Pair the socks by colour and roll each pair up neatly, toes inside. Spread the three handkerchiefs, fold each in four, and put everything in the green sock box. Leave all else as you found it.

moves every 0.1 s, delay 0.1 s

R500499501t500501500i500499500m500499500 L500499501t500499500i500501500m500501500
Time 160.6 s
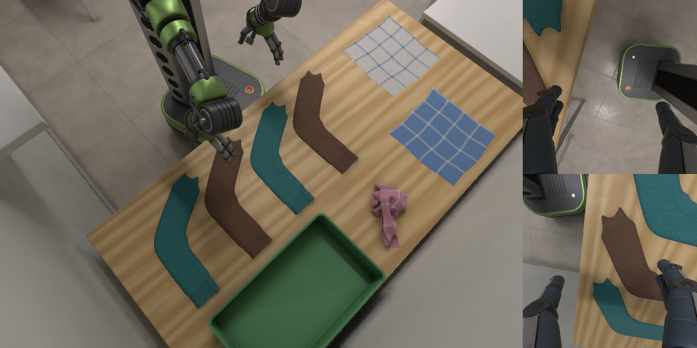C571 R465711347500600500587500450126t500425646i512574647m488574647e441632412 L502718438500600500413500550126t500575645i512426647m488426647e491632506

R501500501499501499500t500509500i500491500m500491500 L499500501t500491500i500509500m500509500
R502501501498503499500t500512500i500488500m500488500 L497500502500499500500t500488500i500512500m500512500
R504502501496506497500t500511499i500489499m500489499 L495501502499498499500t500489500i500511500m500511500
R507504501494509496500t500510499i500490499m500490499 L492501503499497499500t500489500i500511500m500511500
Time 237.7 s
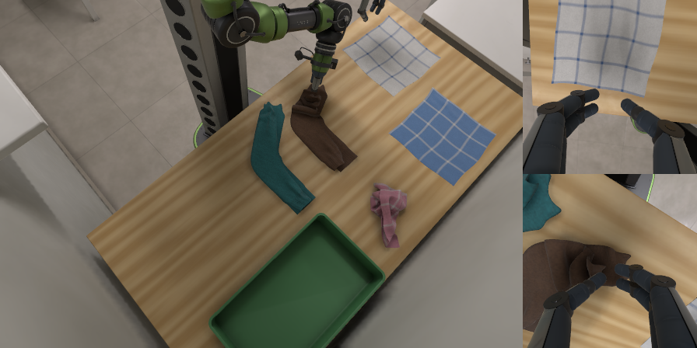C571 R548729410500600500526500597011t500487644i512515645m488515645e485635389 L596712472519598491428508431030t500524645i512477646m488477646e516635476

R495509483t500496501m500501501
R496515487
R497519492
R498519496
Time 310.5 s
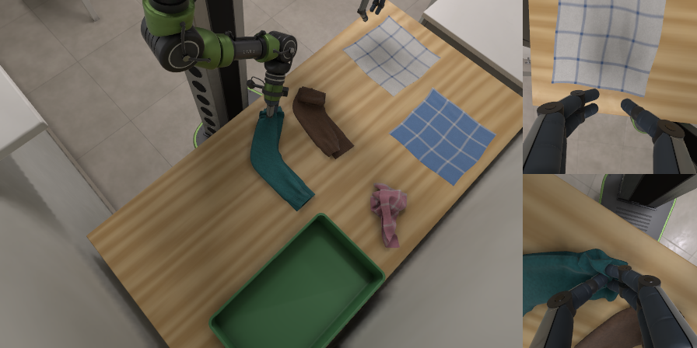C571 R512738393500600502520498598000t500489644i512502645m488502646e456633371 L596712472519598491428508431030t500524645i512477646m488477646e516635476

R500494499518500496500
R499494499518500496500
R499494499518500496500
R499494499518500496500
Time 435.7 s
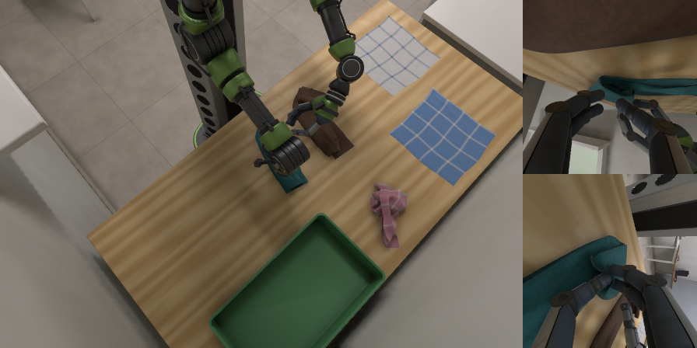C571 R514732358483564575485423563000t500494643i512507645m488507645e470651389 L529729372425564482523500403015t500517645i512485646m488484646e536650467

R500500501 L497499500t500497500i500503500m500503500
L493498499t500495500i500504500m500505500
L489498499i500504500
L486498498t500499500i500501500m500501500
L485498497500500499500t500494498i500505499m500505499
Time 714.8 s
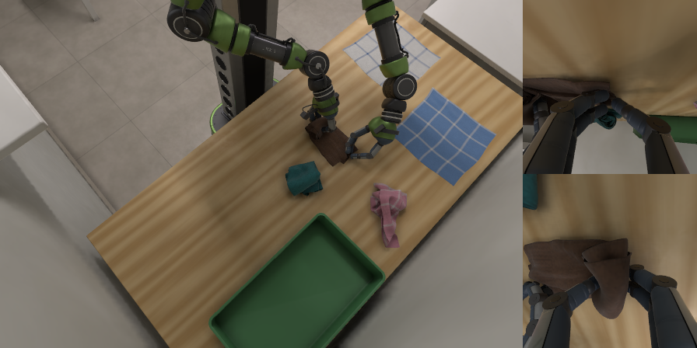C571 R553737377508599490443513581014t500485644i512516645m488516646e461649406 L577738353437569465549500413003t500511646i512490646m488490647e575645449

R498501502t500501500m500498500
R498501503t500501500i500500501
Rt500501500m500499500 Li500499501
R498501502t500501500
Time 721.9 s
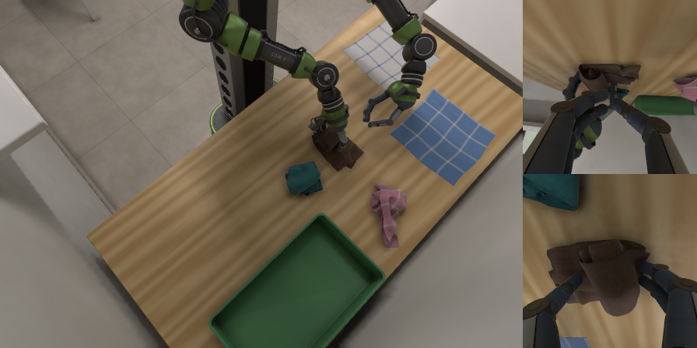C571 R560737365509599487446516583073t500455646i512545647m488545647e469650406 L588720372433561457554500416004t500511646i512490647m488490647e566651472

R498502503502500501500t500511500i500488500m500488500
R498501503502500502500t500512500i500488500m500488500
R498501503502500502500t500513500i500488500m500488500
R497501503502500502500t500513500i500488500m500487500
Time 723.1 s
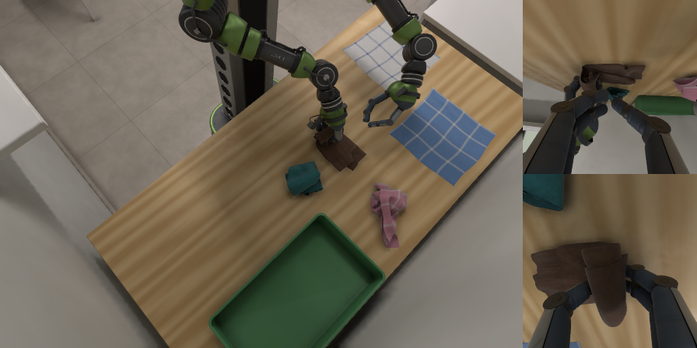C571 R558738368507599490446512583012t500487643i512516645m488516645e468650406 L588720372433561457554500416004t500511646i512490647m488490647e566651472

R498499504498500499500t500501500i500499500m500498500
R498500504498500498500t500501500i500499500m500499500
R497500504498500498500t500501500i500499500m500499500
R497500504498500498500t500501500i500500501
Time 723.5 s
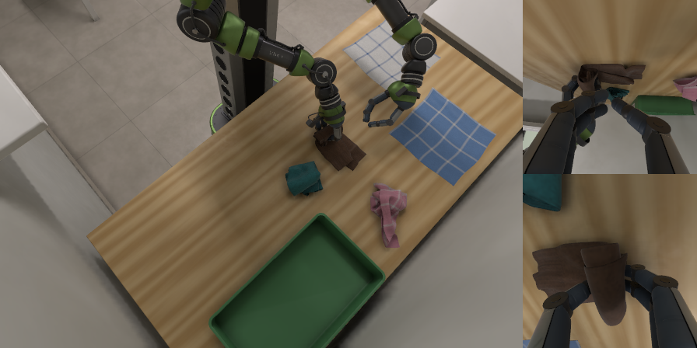C571 R558738369508599488446515583015t500485644i512518645m488517646e466650406 L588720372433561457554500416004t500511646i512490647m488490647e566651472

R497500504498500498500t500500501m500500501
R497500504497500498500
R497500504497500498500m500499500
R497500504496500498500
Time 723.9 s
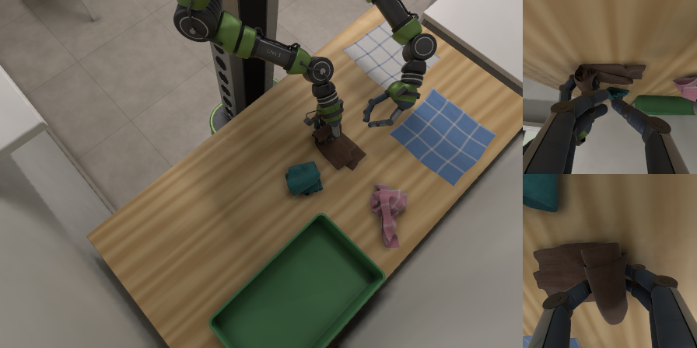C571 R557738370510598485446518582018t500483645i512519647m488519647e464650406 L588720372433561457554500416004t500511646i512490647m488490647e566651472

R498500504497500498500
R498500503497500498500
hold
hold
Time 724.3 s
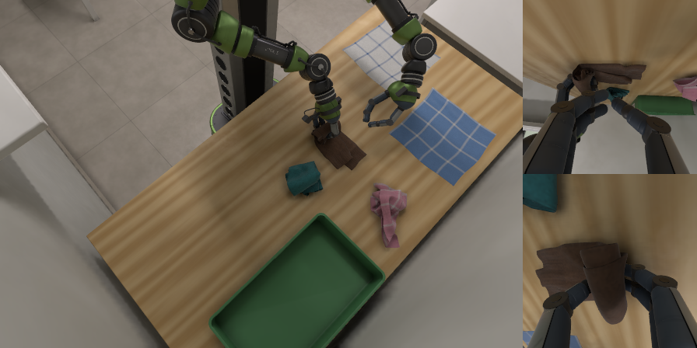C571 R556738371513597481447523582018t500483646i512518647m488518647e463649405 L588720372433561457554500416004t500511646i512490647m488490647e566651472

R499500501
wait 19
Rt500507497i500495498m500494498
Rt500516493i500488496m500488495
Rt500523488i500482493m500482492
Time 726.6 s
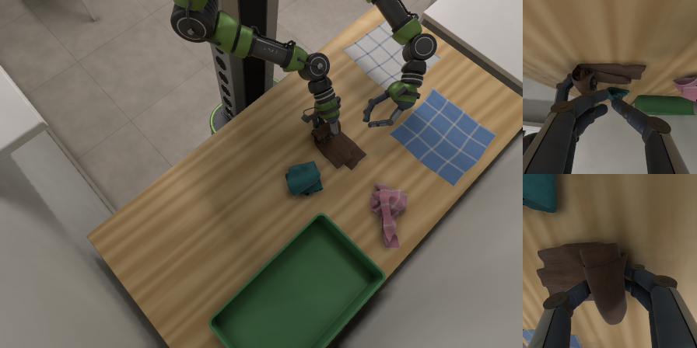C571 R556738372513597481447523581013t500486644i512516646m488516646e463649405 L588720372433561457554500416004t500511646i512490647m488490647e566651472

Rt500522488i500483493m500482493
Rm500484494
Rt500520490
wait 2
R499499501501500501500
R499497501502499502500 L499499502499499500500
R500495501505499503500
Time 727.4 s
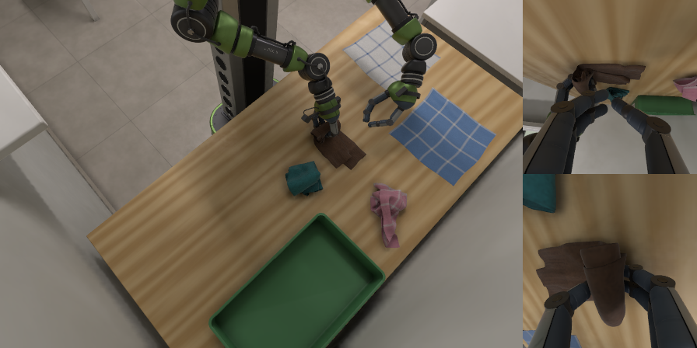C571 R556738372512598482447522582009t500488643i512514645m488514645e463649405 L588720372433560457554500416004t500511646i512490647m488490647e566651472

R500494501507499505500 L498499503
R499494502509500506500 L497499504
R498494502510500508500 L496500505
R498494502511500508500 L496500506
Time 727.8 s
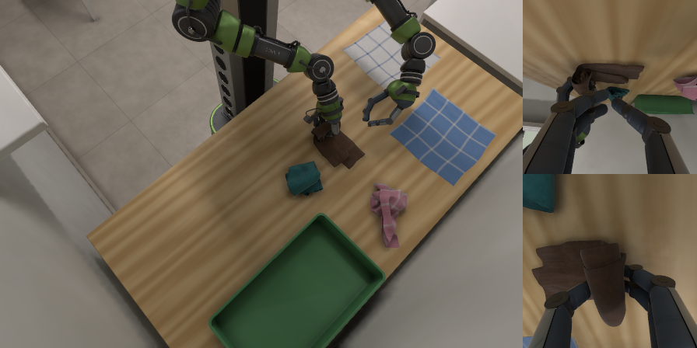C571 R556736372507599490445512583009t500488643i512515645m488514645e464649406 L587720373433560456555500417004t500511646i512490647m488490647e565651473

R499494503512500508500 L495500506
R499495503512500508500 L495500506
R498495503512500508500 L495500506
R498495503512500508500 L495500506
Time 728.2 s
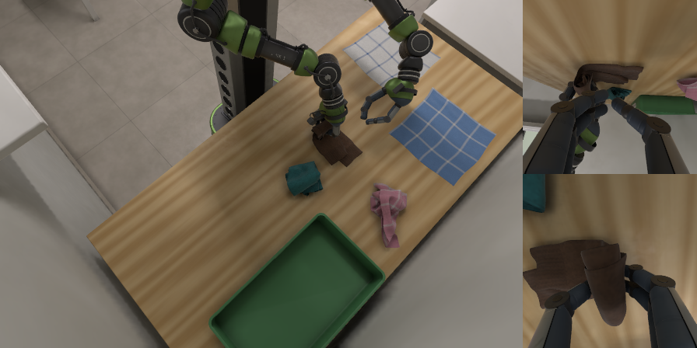C571 R555735373496600505445493583009t500488643i512515645m488514645e469650407 L586720375433560456555500417004t500511646i512490647m488490647e563651475

R498495504512500508500 L495500506
R497496504512500508500 L494500507
R497496503512500508500 L494500507
R497496503512500508500 L494500507
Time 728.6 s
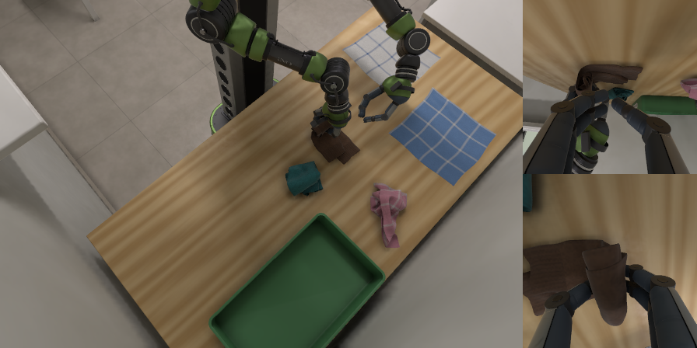C571 R554733375488598518446479582009t500489643i512515645m488515645e472651406 L585720377433560456555500417004t500511646i512490647m488490647e562651477

R498496503512500508500 L494500507
R498496504512500508500 L494500507
R498496503512500508500m500483493 L493500508
R497496504512500508500 L494499508
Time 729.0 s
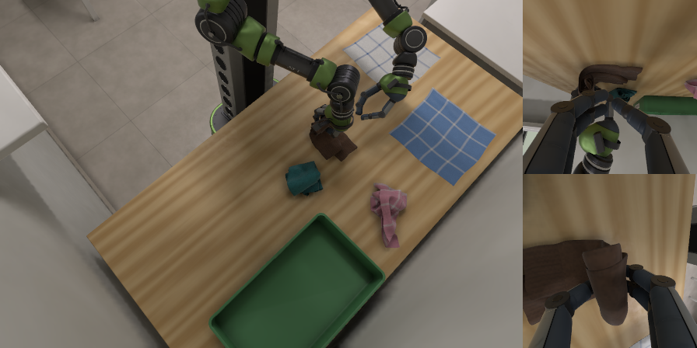C571 R553732376479593532449462577009t500489643i512515646m488515646e478651404 L583720379433560456555500417004t500511646i512490647m488490647e560651479

R497496504512501508500i500483493 L493499508
R497497504512501508500 L493500508
R498497504512501508500 L493500508
R497498504512500508500 L494500508
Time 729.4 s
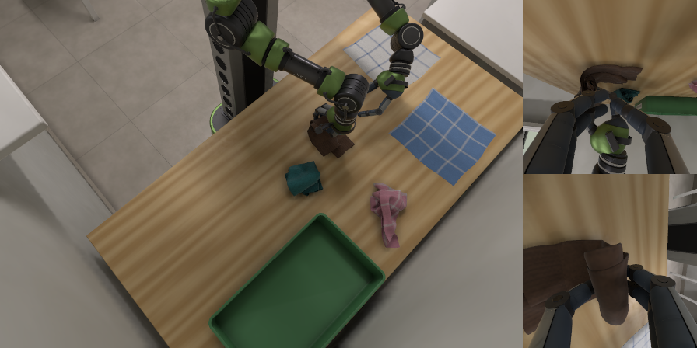C571 R552731378470584546455445570009t500489642i512516646m488515646e486651400 L580720382433560456555500417004t500511646i512490647m488490647e558651482

R497498504512500508500 L494500508
R497498504512500508500 L494501508
R497498504512501508500 L494500507
R496499505512501508500 L494500507
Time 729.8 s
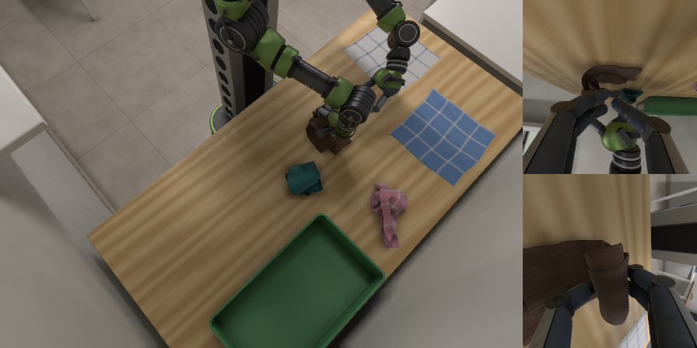C571 R551730379463573558461432562009t500490642i512516646m488515646e493650397 L579721385433560456555500417004t500511646i512490647m488490647e556651484

R496499505512500507500 L494499507
R496499506512500507500 L494500507
R496499506512500507500 L495500507
R496499505512501508500 L495500507
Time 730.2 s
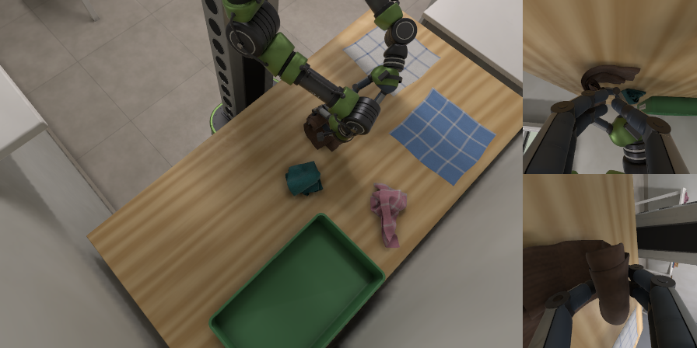C571 R550730381458562566467422553008t500490642i512516646m488515646e497649394 L577721387433560456555500417004t500511646i512490647m488490647e555650486

R496499506512501508500 L495500507
R496499506512501508500 L494500508
R496500506511500507500 L494500508
R496500505511500507500 L493500509
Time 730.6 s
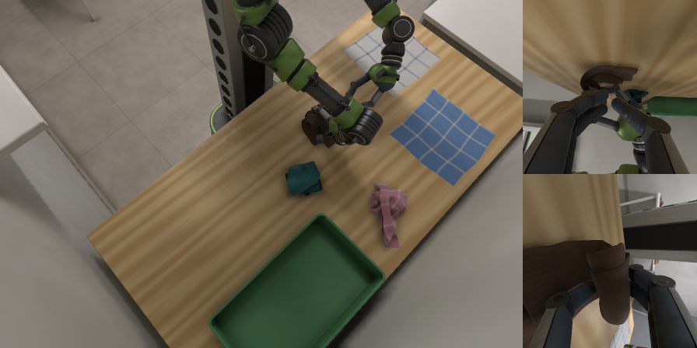C571 R549729383453546575476411539008t500490642i512516646m488515646e506646387 L575721389433560456555500416004t500511646i512490647m488490647e553650488

R496501505510500506500 L493500509
R496503504505500503500 L492500509
R497506504499500499500 L491501510
R497508504494500496500 L492501509
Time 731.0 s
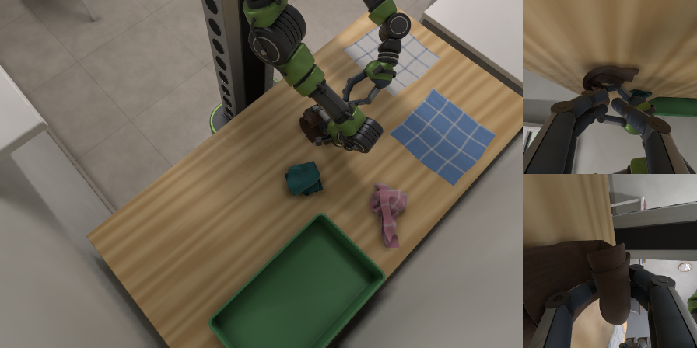C571 R548730384451538579480407532008t500491642i512516646m488515646e511643384 L573721392433560456555500417004t500511646i512490647m488490647e551650490

R497509504493500496500 L492501508
R497507503495500497500 L494500506
hold
L499500501
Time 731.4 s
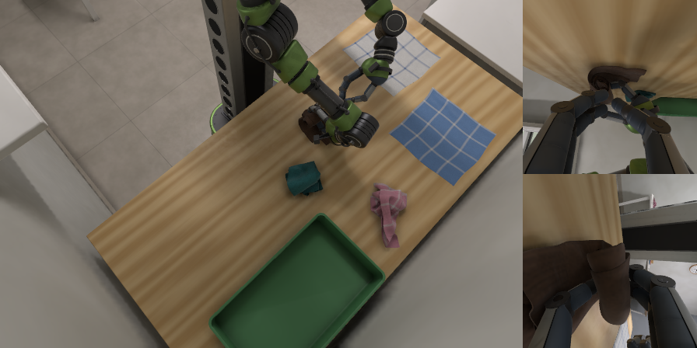C571 R547733386453545576477411538008t500491642i512516646m488515646e507645387 L571721394433560456555500417004t500511646i512490647m488490647e549649493

R500500500
hold
hold
hold
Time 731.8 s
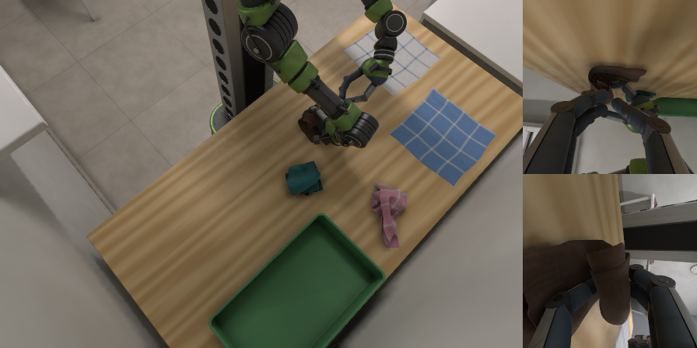C571 R547733385453545576476411538008t500491642i512516646m488515646e507645387 L571721394433560456555500416004t500511646i512490647m488490647e549649493

L498499500
L497500499
L495500498
L493500498
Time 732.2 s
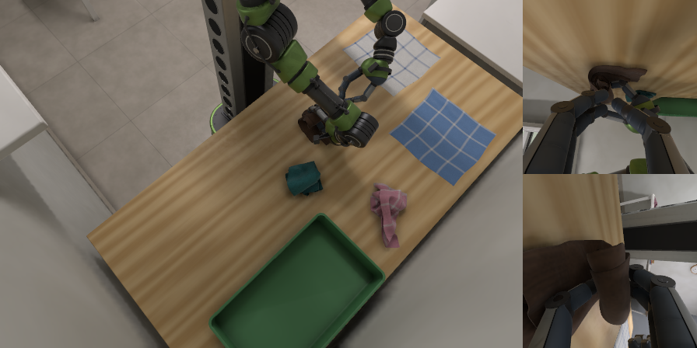C571 R547733385453545576476411538008t500491642i512516646m488515646e507645387 L571721394433560456555500416004t500511646i512490647m488490647e549649493

L492500497
L492500497
L491500496
L492500496
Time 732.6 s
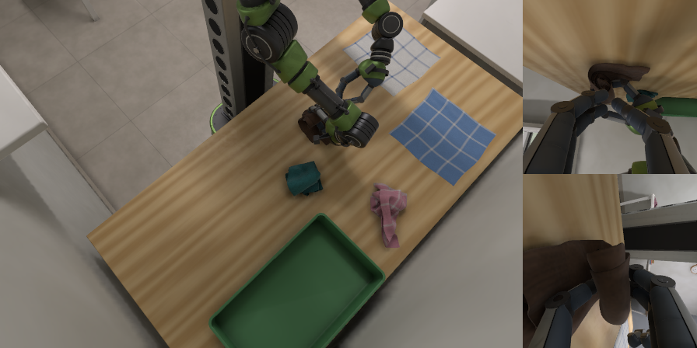C571 R547733385453545576476411538008t500491642i512516646m488515646e507645387 L568722393433560456555500416004t500511646i512490647m488490647e549649494

L492500496
L492500497
L492500497
L493500497
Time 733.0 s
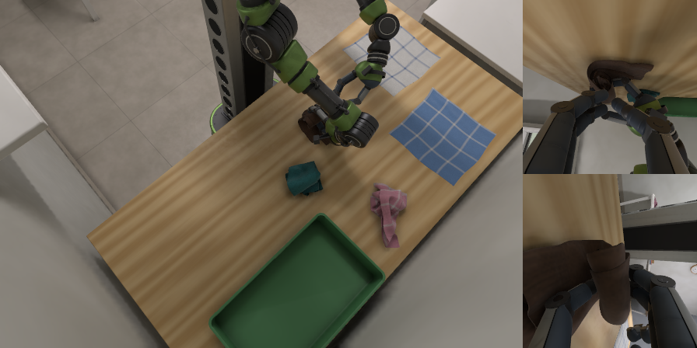C571 R547733385453545576476411538008t500491642i512516646m488515646e507645387 L565722391433560456555500416004t500511646i512490647m488490647e550649495

L495500498
hold
hold
hold
R499497500499501499500 L497500499
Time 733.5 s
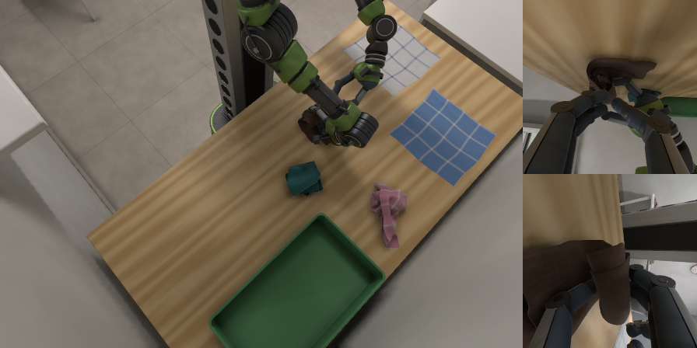C571 R547733385453545576476411538008t500491642i512516646m488515646e507645387 L564722391433560456555500416004t500511646i512490647m488490647e550649495

R499494499498501499500t500506497i500491496m500492496 L495500497501500500500
R499493500498501498500t500486503i500509500m500510500 L494500496
R499494501498500499500t500471503i500521500m500522500 L494501497
R498496502498500499500t500471503i500523501m500523501 L494502497
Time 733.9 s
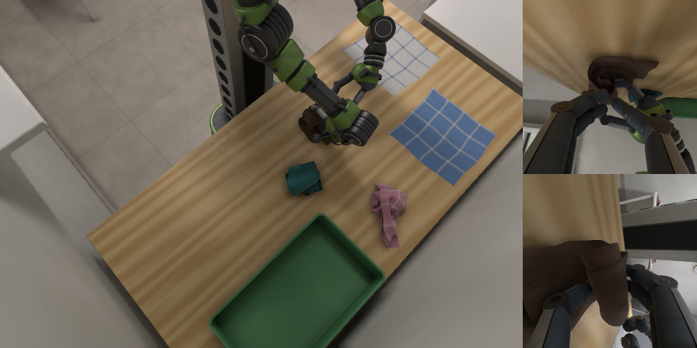C571 R547732385455547576476412540020t500483644i512521646m488520646e505646389 L563722390433560456555501416004t500511646i512490647m488490647e551649495

R498496502498500499500t500478501i500516500m500517500 L494503497
Rt500492500i500506500m500507500 L494504497
R498497502499500499500t500498500 L494505498
R498497501498500499500 L495506498
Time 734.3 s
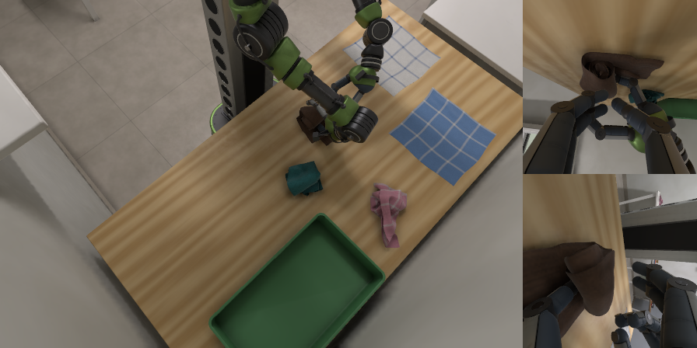C571 R547730386455549574475413542063t500459645i512539647m488540647e502647391 L561724388433561457555501416004t500511646i512490647m488490647e552649494

R498497502498500499500 L495507498
R498497502498500499500t500501500m500499500 L495507498
R497497503499500499500 L496507498
R498496502498500499500 L497507498
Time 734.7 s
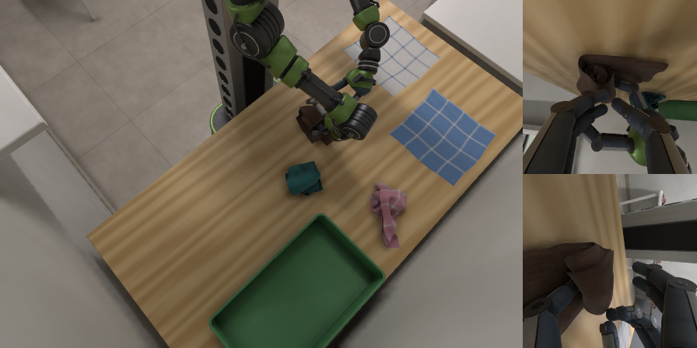C571 R546730386456551573474414544063t500459645i512539647m488539647e500648392 L560726388433560456555501416004t500511646i512490647m488490647e553649494

R498496502498500499500 L497507498
R498497502498500499500 L497506498
R497497502499500499500 L497506498
R498497502499500499500 L497505498
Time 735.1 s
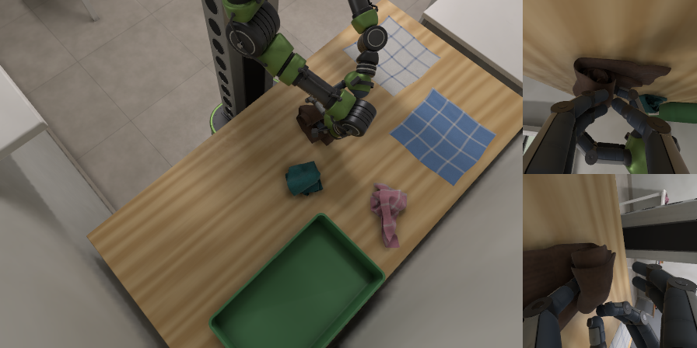C571 R546729387456553572473416546062t500460645i512539647m488539647e497649393 L559728387433560456555501416004t500511646i512490647m488490647e554650492

R498497502498500499500
L498502499
R498499502499500499500
R499499501
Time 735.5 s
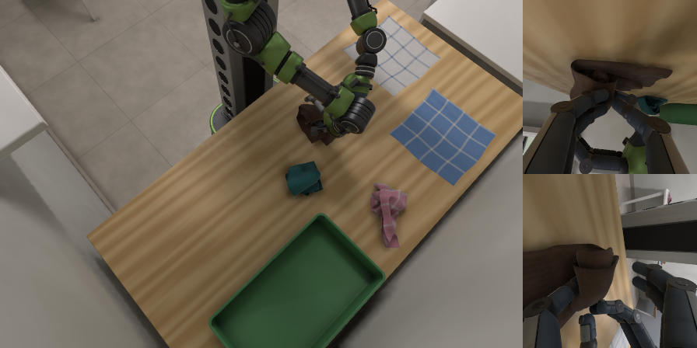C571 R545728387457555571472417548062t500460645i512539647m488539647e495649395 L558730386433560456555501416004t500511646i512490647m488490647e555650491

hold
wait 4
Rt500499500i500501500m500501500
R500499500499500499500t500490500i500509500m500509500
R500498498498500498500t500482500i500515500m500515500
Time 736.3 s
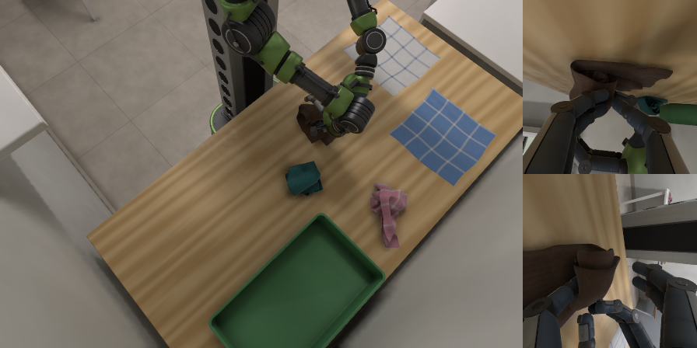C571 R545728387457555571471417547064t500459645i512540647m488539647e495649395 L558730386433560456555501416004t500511646i512490647m488490647e555650491

R501497497496500498500t500484500
R502497496495500497500t500493500
R503497496494500496500t500500499
R502497497494499496500
